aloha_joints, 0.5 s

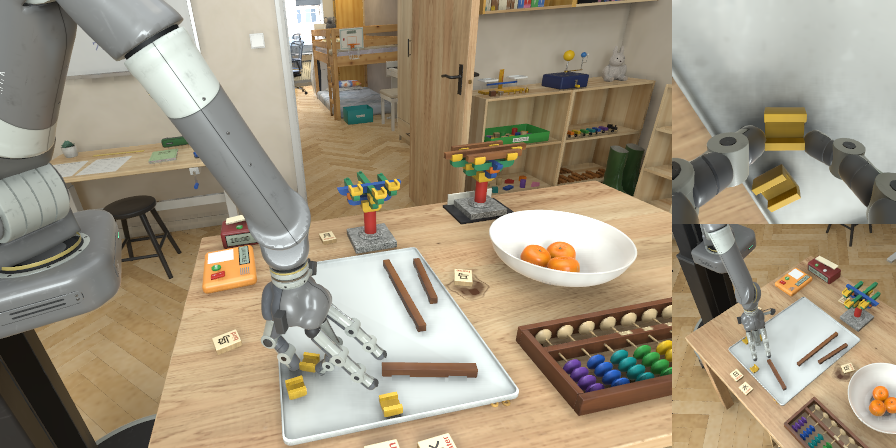R joints 50 34 18 125 -34 26 25, 421 -251 31, 3 -3 -100, 74 -68 4, 27, tips 0 -26 176, 30 124 157, 0 25 179, -30 121 160. Torso joints 713. Base. Camera 276 -743 552, 37 81 -45, 89 -44 -7
[0.879, 0.589, 0.308, 2.179, -0.585, 0.460, 0.436, 0.18, 0.000, -0.026, 0.176, 0.030, 0.124, 0.157, 0.000, 0.025, 0.179, -0.030, 0.121, 0.160, 0.713, 0.000, 0.000, 0.000]

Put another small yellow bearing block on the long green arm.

[0.888, 0.573, 0.319, 2.182, -0.579, 0.475, 0.423, 0.06, 0.000, -0.007, 0.169, 0.030, 0.111, 0.168, 0.000, -0.004, 0.167, -0.030, 0.110, 0.169, 0.713, 0.000, 0.000, 0.000]
